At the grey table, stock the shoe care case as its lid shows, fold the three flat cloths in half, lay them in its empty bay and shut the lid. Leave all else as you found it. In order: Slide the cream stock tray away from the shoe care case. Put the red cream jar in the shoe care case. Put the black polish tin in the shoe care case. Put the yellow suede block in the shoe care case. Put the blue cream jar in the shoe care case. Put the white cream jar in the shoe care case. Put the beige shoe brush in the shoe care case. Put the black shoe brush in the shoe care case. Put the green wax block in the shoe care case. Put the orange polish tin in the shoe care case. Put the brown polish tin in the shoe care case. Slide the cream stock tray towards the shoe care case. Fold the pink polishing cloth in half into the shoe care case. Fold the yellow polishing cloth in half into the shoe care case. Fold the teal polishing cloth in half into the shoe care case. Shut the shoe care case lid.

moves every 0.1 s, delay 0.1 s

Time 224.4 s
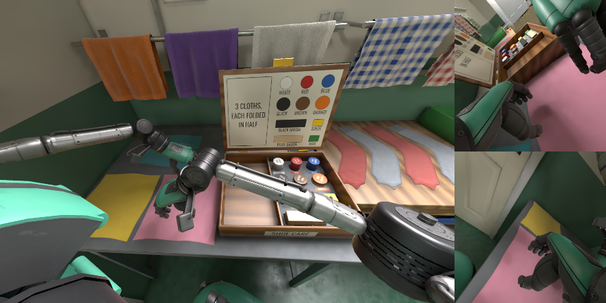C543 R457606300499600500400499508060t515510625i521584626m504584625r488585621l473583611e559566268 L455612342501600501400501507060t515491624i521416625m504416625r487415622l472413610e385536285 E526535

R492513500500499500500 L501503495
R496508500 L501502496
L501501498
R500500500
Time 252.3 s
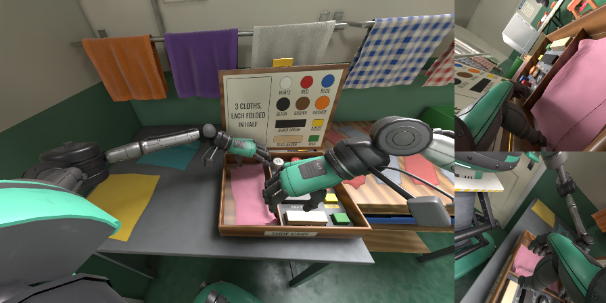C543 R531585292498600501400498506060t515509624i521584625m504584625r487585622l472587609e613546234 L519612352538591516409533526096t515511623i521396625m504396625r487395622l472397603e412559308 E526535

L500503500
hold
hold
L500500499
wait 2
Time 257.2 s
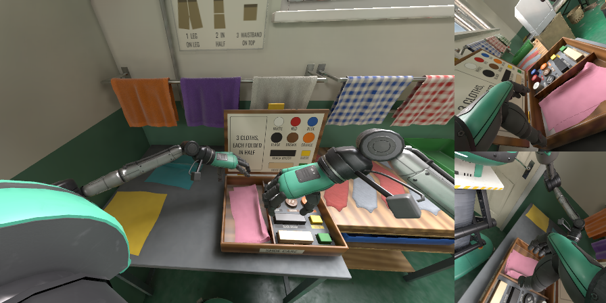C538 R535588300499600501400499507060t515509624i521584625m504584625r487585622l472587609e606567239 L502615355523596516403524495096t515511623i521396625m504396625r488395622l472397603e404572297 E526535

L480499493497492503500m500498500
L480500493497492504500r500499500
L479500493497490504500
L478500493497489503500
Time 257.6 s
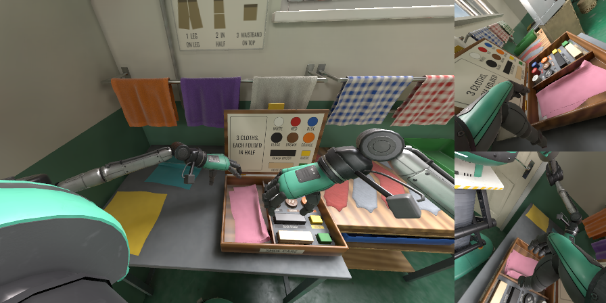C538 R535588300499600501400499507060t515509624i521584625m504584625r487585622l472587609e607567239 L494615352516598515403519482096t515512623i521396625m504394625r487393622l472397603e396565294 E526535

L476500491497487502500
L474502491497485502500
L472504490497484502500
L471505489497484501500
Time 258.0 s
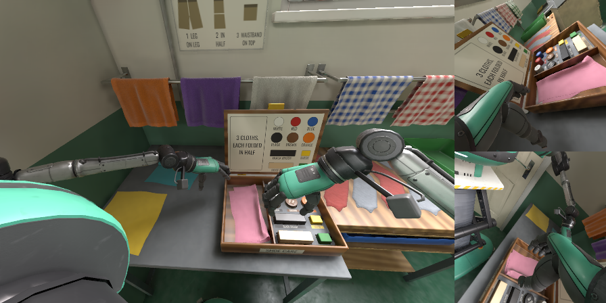C538 R535588300499600501400499507060t515509624i521584625m504584625r487585622l472587609e607567239 L483616349510599513409515462096t515512623i521396625m504394625r487393622l472397603e389550291 E526535

L470506488497484501500
L469506487496484501500
L468507487496484501500
L466508488497483502500
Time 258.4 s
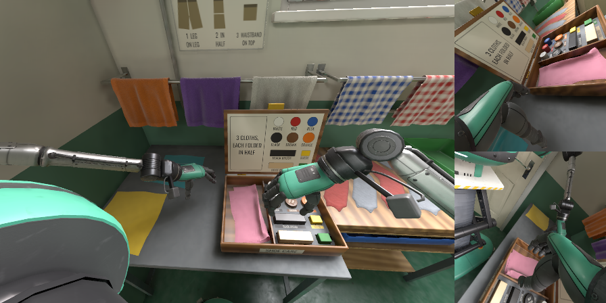C538 R535588300499600501400499507060t515509624i521584625m504584625r487585622l472587609e606567239 L470618343506599511420511442096t515512623i521396625m504394625r487393622l472397603e387527290 E526535

L466508488497483502500
L467509489497484502500
L467510489497484501500
L467509489497483501500
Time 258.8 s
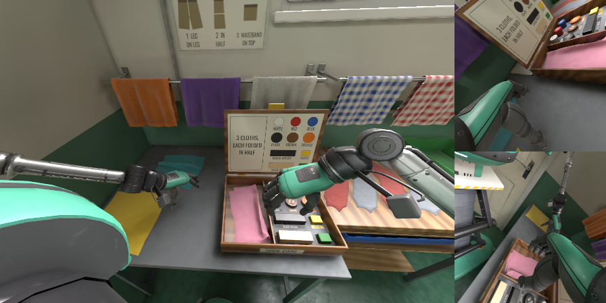C538 R535588300499600501400499507060t515509624i521584625m504584625r487585622l472587609e607567240 L455622339502600508436508424096t515512623i521396625m504394625r487393622l472397603e385522282 E526535

L465508490497483501500
L464509490498484500500
L464510490498484500500
L465510491498484500500
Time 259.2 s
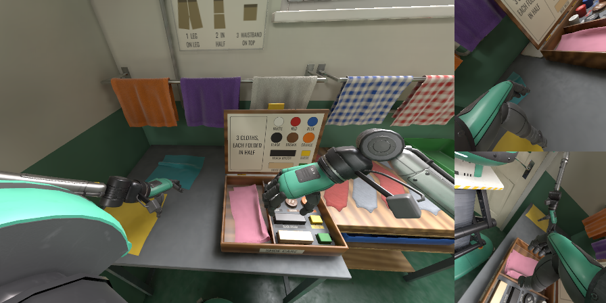C538 R535588300499600501400499507060t515509624i521584625m504584625r487585622l472587609e606567239 L440626334501600505457505410096t515512623i521396625m504394625r487393622l472397603e382519274 E526535

L467511492498484500500
L470512493498484500500
L474513494498485501500
L478514494498488501500
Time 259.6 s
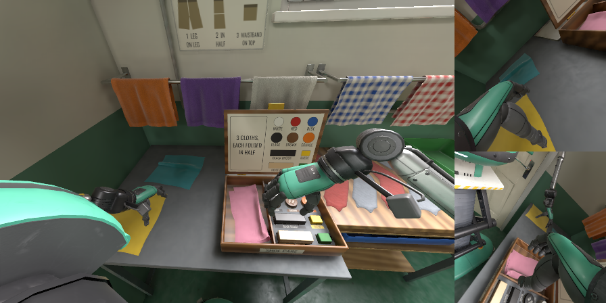C538 R535588300499600501400499507060t515509624i521584625m504584625r487585622l472587609e607567239 L427631331500600503480503402096t515512623i521396625m504394625r487393622l472397603e381519269 E526535

L482516495499491500500
L484518496499494500500
L488516497499496500500
L493512498499497501500
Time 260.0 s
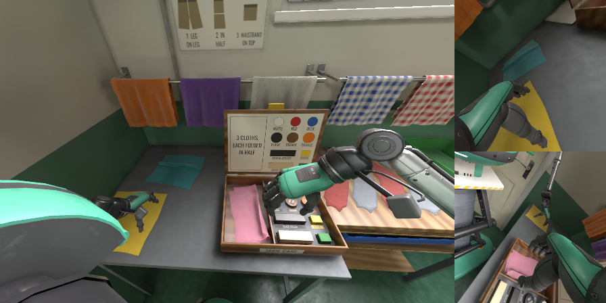C538 R535588300499600501400499507060t515509624i521584625m504584625r487585622l472587609e607567239 L419638329500600501492501400096t515512623i521396625m504394625r487393622l472397603e380522268 E526535

L497506499
hold
hold
hold
hold
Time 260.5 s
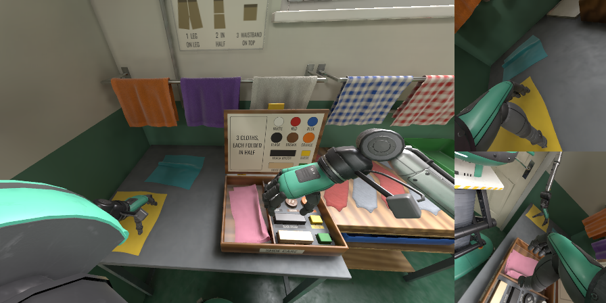C538 R535588300499600501400499507060t515509624i521584625m504584625r487585622l472587609e607567240 L418640329499600500494500400096t515512623i521396625m504394625r487393622l472397603e380524270 E526535

L500503500
L500505501501500499500
L501506502
L501506502
hold
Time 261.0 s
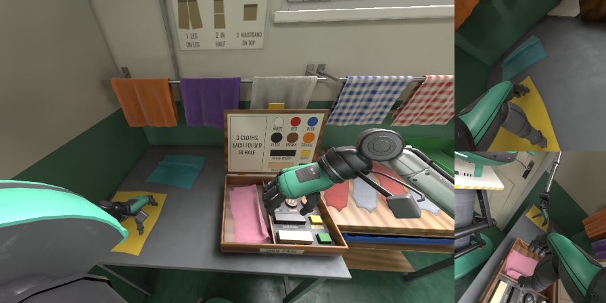C538 R535588300499600501400499507060t515509624i521584625m504584625r487585622l472587609e607567239 L418642329500600501494501400096t515512623i521396625m504394625r487393622l472397603e380526270 E526535

hold
hold
hold
L500501500
hold
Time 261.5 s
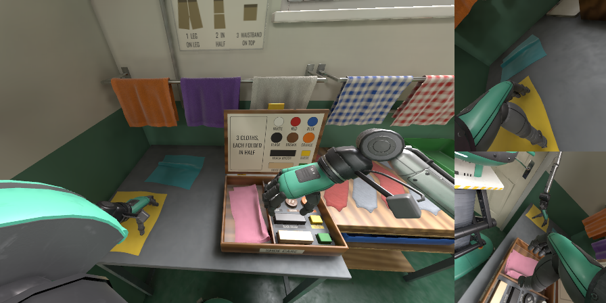C538 R535588300499600501400499507060t515509624i521584625m504584625r487585622l472587609e606567240 L418643329500600501494501400096t515512623i521396625m504394625r487393622l472397603e380526271 E526535

L500501500
L500501500
L500501500
L500501500
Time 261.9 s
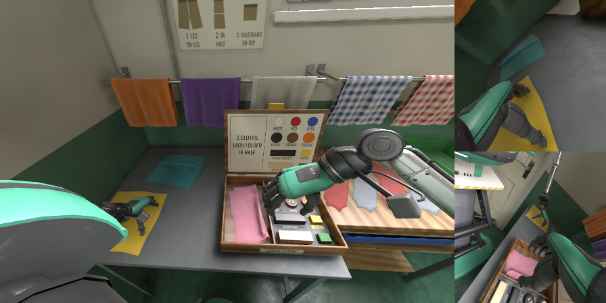C538 R535588300499600501400499507060t515509624i521584625m504584625r487585622l472587609e607567239 L418644329500600501494501400096t515512623i521396625m504394625r487393622l472397603e380527271 E526535

L500501500
hold
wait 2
L500502500
L500503500
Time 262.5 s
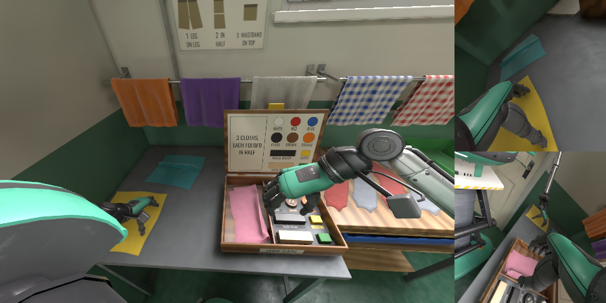C538 R535588300499600501400499507060t515509624i521584625m504584625r487585622l472587609e607567239 L418644329500600501494501400096t515512623i521396625m504394625r487393622l472397603e380527272 E526535

L500503500
L500502499
hold
hold
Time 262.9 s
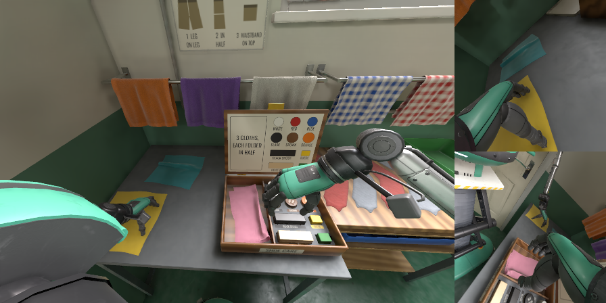C538 R535588300499600501400499507060t515509624i521584625m504584625r487585622l472587609e606567240 L418644329500600502494502400096t515512623i521396625m504394625r487393622l472397603e380528272 E526535

hold
L500501499
L504501499t500501500
L509501499
L515501499
L519501498m502501500
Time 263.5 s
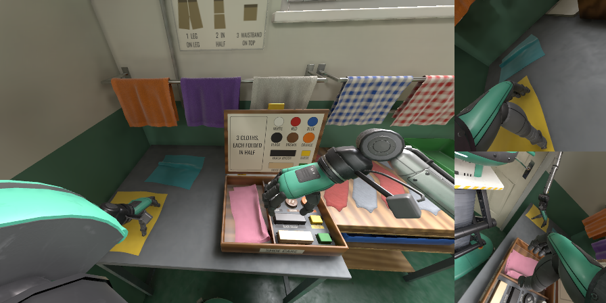C538 R535588300499600501400499507060t515509624i521584625m504584625r487585622l472587609e607567240 L420644329500600502494502400096t514513623i521396625m503393625r487393622l472397603e380528273 E526535

L522501498
L523501498
L522501497
L521501497m502501501
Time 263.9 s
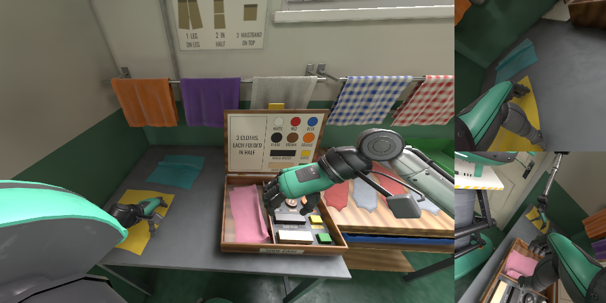C538 R535588300499600501400499507060t515509624i521584625m504584625r487585622l472587609e607567240 L429645329500600502494502400096t515513623i520396625m503393625r487393622l472397603e381531276 E526535

L522501498
L523501498m503502501
L522501498i501499500
L522501498
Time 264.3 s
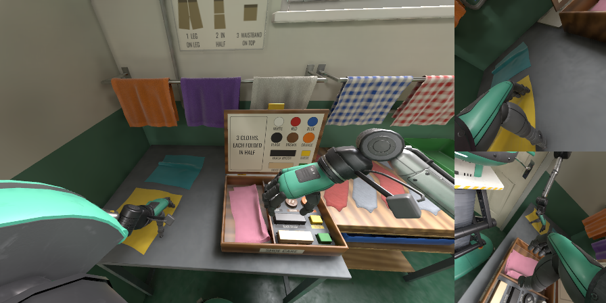C538 R535588300499600501400499507060t515509624i521584625m504584625r487585622l472587609e607567240 L437645328500600502494502400096t515512623i520396625m503393625r487393622l472397603e382534280 E526535

L522501498499502500500
L522501497m502503501
L522501497
L523501498
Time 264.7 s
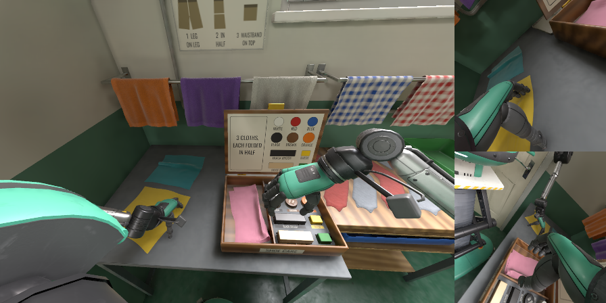C538 R535588300499600501400499507060t515509624i521584625m504584625r487585622l472587609e607567240 L446645327500600502493502400096t515512623i521395624m504393625r487393622l472397603e384538284 E526535

L523501498
L522501498
L522501498m503502501
L522501497
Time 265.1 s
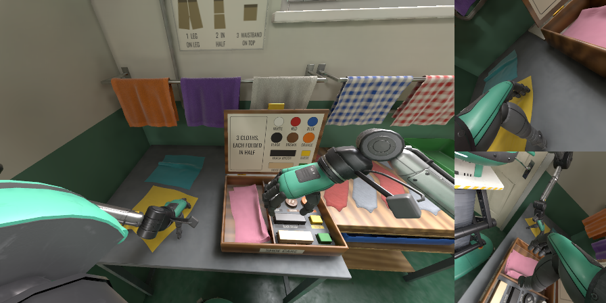C538 R535588300499600501400499507060t515509624i521584625m504584625r487585622l472587609e607567240 L454644327500600502493502400096t515513623i521395624m504394625r487393622l472397603e387543289 E526535

L522501497
L522501498
L522501498
L522501498m502502500
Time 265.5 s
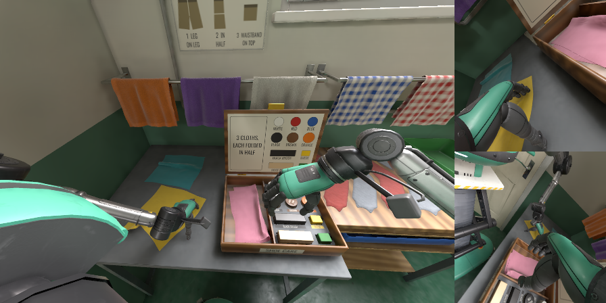C538 R535588300499600501400499507060t515509624i521584625m504584625r487585622l472587609e607567240 L463644326500600502493502400096t515513623i521395624m505394626r487393622l472397603e390548294 E526535

L522501498
L522501498
L521501498m501501500
L521501498
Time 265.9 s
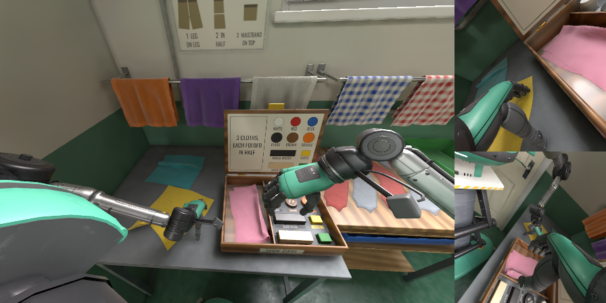C538 R535588300499600501400499507060t515509624i521584625m504584625r487585622l472587609e607567240 L472644325500600502493502400096t515513623i521395624m505395625r487393622l472397603e395554298 E526535

L522501498
L521501498
L517501498m501500500
L513501498
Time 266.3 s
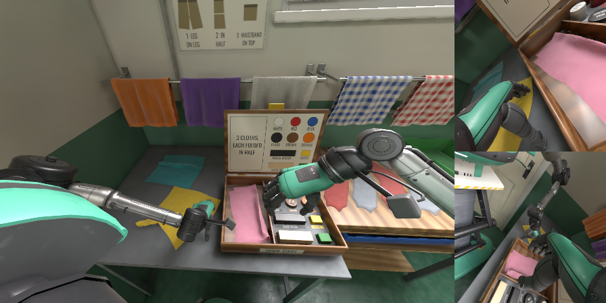C538 R535588300499600501400499507060t515509624i521584625m504584625r487585622l472587609e607567240 L480645325500600502493502400096t515513623i521395624m504395625r487393622l472397603e401559303 E526535

L508501499
hold
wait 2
Lm502500501
hold
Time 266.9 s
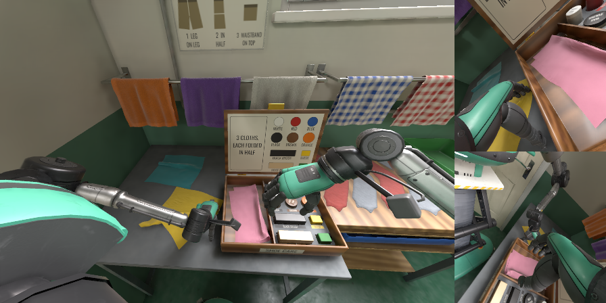C538 R535588300499600501400499507060t515509624i521584625m504584625r487585622l472587609e607567240 L482645325500600502493502400096t515513623i521395624m504394625r487393622l472397603e404561304 E526535

hold
R498501500t500501500i500499500r500499500 L500495500
R494502500r500498500l500499500 L499489500499501500500t500499500r500501500
R489503500t500507500i500497500m500498500 L497485501499503500500m500501500
R486505499t500502500r500498500l500499500 L496484501500505500500t500498501i500502501m499502500r500502500l499500500
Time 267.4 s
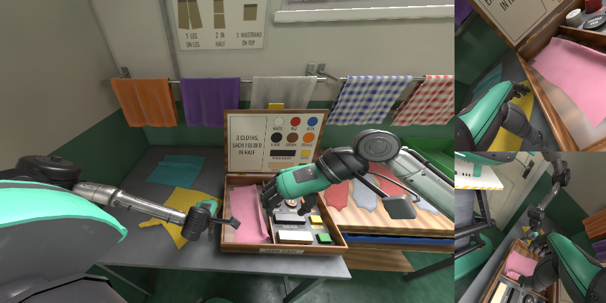C538 R533588300499600501400499507059t515510624i521584625m504584625r487584622l472586609e606568240 L482642324500600501492501400096t515512623i521395624m506394626r487394622l472397603e402560304 E526535

R484506499t500505500i500497500l500499500 L495486502500510500500r500502500l499500500
R482507499500500501500t501512499i500493500m500496500r500498500l500498500 L495490503500514500500t500497501i500503501m499502500r500502500l500501501
R482508500t500501500i500499500m500499500 L494493505500516499500m499502500r500502500
R481509500t500506499i500496500m500497500r500498500l500498500 L493494506500517499500t500496501i500501500r500502500l500501501
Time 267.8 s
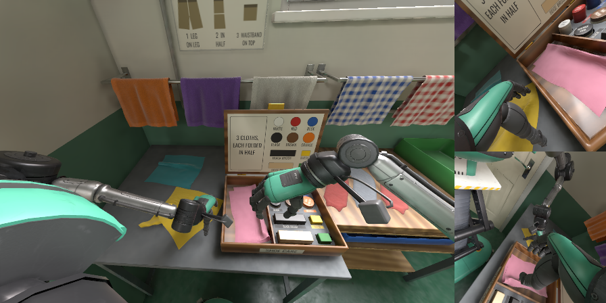C538 R526591300498600500400498507046t515519624i521578625m504581625r487582622l472584609e603569242 L480637326500600501476501403096t515510624i521398626m505396626r488396622l472399604e397554301 E526535

R480509501t500494500i500502500m500499500 L492494507500517499500t500496501i500499500m500499500r500503500
R479510501t500498500i500499500m500498500r500497500l500498500 L491495508500517500500t500489502i500502500m500501500r500504500l500502501
R479511501500501499500m500498500l500498500 L491496509500516500500t500497500i500500499m500504500l500501501
R477512501t500501500i500498500m500498500r500497500 L492496510500516499500t500498499i500500499m500504499r500504500l500502501
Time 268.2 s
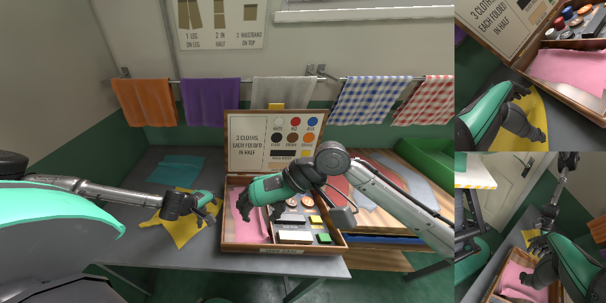C538 R517595301498600500400498507048t515516624i521578625m504579625r487579622l472582609e599572246 L477634329500600501453501412088t515502625i521402627m504397626r488400622l472402605e391547295 E526535

R475513502500501499500t500503500m500499500r500498500l500497500 L492497511500517499500m500504500
R474515502t500510499i500495499m500498500r500497500l500496500 L492498511500517500500t500499500i500499498m500504500r500504500l500502501
R473516502500501499500t500499500i500499500m500499500 L492498510500516500500t500497500i500495498m500501500r500502500
R472518502500501498500t500506500i500496500m500498500r500496500l500496500 L492499509500516500500t500489501i500498499m500503500
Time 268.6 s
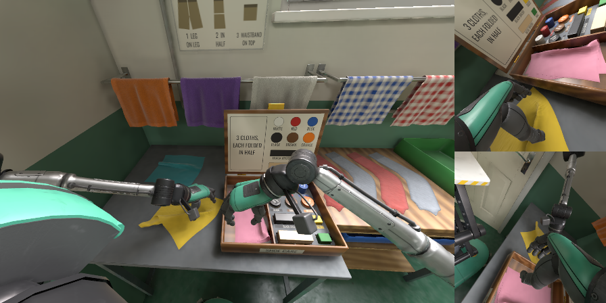C538 R507601301500600500400500508040t515522624i521575625m504577625r487576622l472578609e593574250 L474633333501600501433501426083t515502624i521404627m504403625r488404622l472403606e388543291 E526535

R471519502t500499501i500499501l500499500 L492499509500517500500t500498500i500499499m500504500r500502500l500502501
R470519502500501499500t500502500i500496500m500496500r500496500l500497500 L493499510500517499500t500499500i500504500m500505500r500504500l500503501
R470519502500501499500m500496500 L494500510500517499500m500504500
R470519502500501499500t500502500i500497500m500496500r500497500l500496500 L493500510500517500500t500499500i500504500m500504500r500504500l500503501
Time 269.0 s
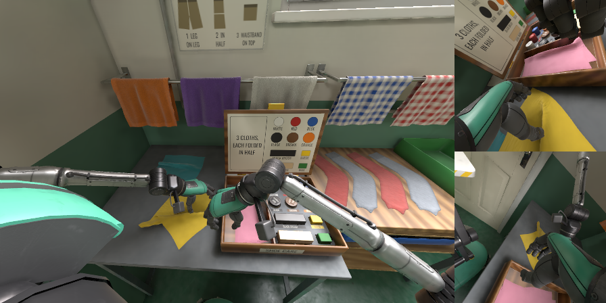C538 R494610302503600499400503509036t515522624i521572625m504574625r487572622l472575609e584577255 L470633337502600500417501445077t515498625i521405626m504407625r488407622l472406607e387541290 E526535

R471519502500501499500t500501500i500499500m500501500 L493500511500517500500i500504500r500502500
R472519502t500508499i500496499m500499500 L494500511500517500500t500497500m500503500r500503500l500502501
R470519502501500499500t500501500i500499500m500498500 L495500510500517500500i500504500
R469518503501500498500t500505500i500497500m500498500e474499510 L495499510500517499500t500497500i500504500m500503500r500503500l501503501
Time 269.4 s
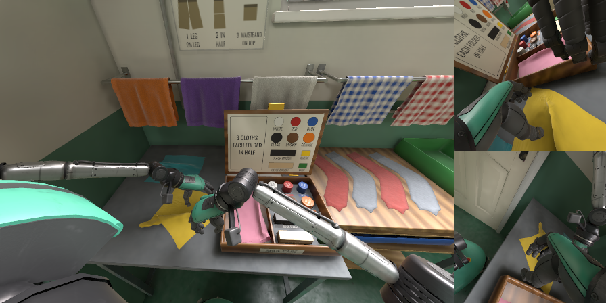C538 R482618303505600499401505510030t515526624i521569625m504573625r487570622l472572609e574580259 L467633342501600499406501467071t515496625i521409626m504411625r488410622l472408608e388542291 E526535

R468518504500500498500t501512497i500493499m500496499e475491515 L495499510500517499500
R468518505500500498500t500501500i500499500m500499500e475486517 L494500509501517500500t500496500i500501500r500503500l500503501
R470519506t499495501i500503501e474491512 L495500508501517500500t500488500i500505500m500504500
R474518505500500499500t499491502i500505501m500500501 L496499508500517500500t500497500i500504500m500503500r500502500l500502500
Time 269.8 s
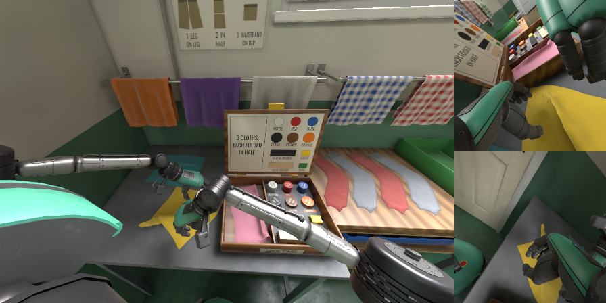C538 R468626305508600498401508510020t516532623i521565625m504569625r487570622l472572609e563577264 L465633346502600500400501491065t515492625i521412626m504413625r488413622l472411609e390544294 E526535

R481518503500500499500 L497500506500516499500t500496500i500503500
R487518502 L497501505500515500500t500504500
R493519501 L497503504500513500500
R495518500501500500500 L498505504500510500500
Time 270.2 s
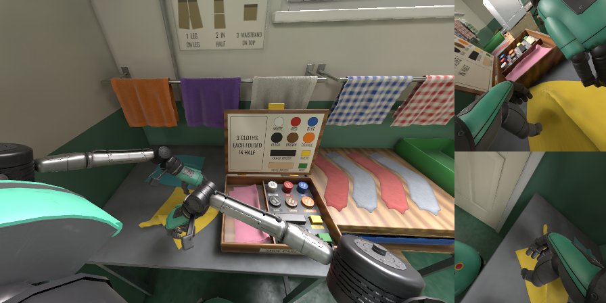C538 R461634306510600498401510510029t515525624i521569626m504569625r487570622l472572609e553577266 L464634348502600499401502514058t515489625i521416626m504416625r488415622l473413609e393547298 E526535

R498515500 L498506502500507500500
R498510500 L500504501500505500500
R500505500 L500502500500503500500
hold
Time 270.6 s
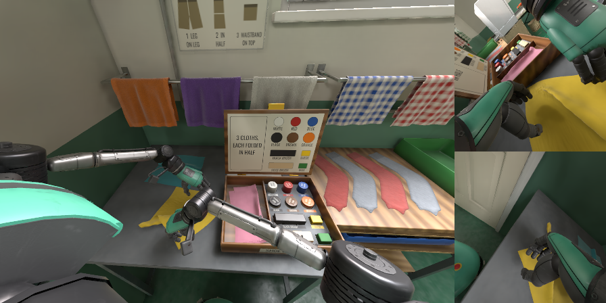C538 R459640306510600499401510510030t515525624i521569626m504569625r487570622l472572609e550579264 L463636349502600499403502524060t515490625i521416626m504416625r488415622l473413609e396549301 E526535

hold
hold
hold
R500502500
R500505500
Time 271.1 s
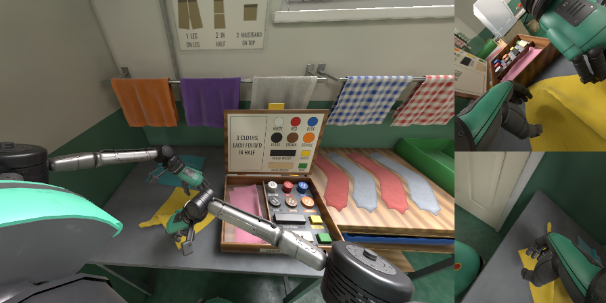C538 R460640306510600499401510510030t515525624i521569626m504569625r487570622l472572609e550579264 L463636349502600499403502524060t515490625i521416626m504416625r488415622l473413609e396549301 E526535

R500507500
R500507500
R499506500
R499505500
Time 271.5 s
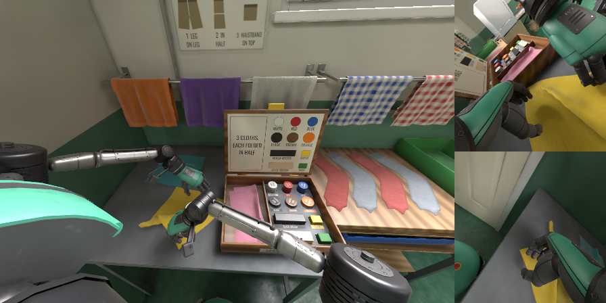C538 R460643306510600499401510510030t515525624i521569626m504569625r487570622l472572609e550580264 L463636349502600499403502524060t515490625i521416626m504416625r488415622l473413609e396549301 E526535

R500504500
hold
hold
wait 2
R501501499
